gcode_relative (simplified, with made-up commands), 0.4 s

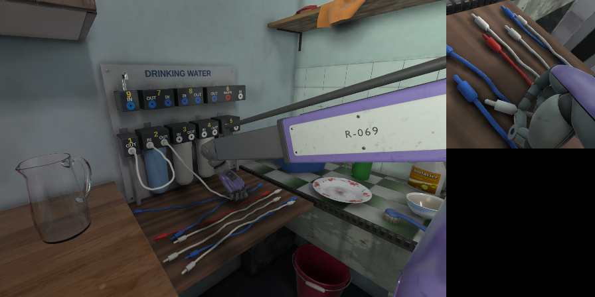R 712 -114 4, 21 -14 -97, -95 -25 -17, 0, tips 18 40 104, 19 56 104, 6 34 83, -8 30 74, -17 31 65. Base. Camera 128 370 462, 77 -56 -31, -60 -80 -3

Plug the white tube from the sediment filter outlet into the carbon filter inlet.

G91 G1 X3.8 Y9.4 Z25.1 A4.4 B-0.9 C2.1 S0.0
M100 (thumb) -1.3 -6.8 5.8
M100 (index) -1.5 5.5 5.9
M100 (middle) 0.1 -1.2 -4.7
M100 (ring) 0.2 -1.2 -4.1
M100 (little) 0.3 -1.0 -5.3
